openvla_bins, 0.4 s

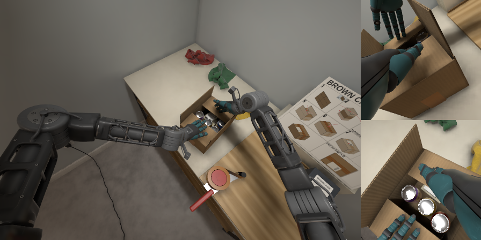R 153 -21 706, -71 51 49, 31 -40 86, 30, tips 56 103 75, 27 144 97, 4 153 102, -17 143 99. L 55 97 724, 3 45 89, -70 64 -30, 32, tips 56 -104 75, 27 -141 100, 4 -160 94, -18 -145 97. Base. Head 10 62. Camera 1598, 0 -47 -88

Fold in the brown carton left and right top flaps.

128 131 134 128 128 128 80 128 128 128 128 128 128 128 128 128 127 127 129 144 99 149 144 138 116 82 128 128 128 128 127 126 128 130 130 128 128 128 128 128 128 128 128
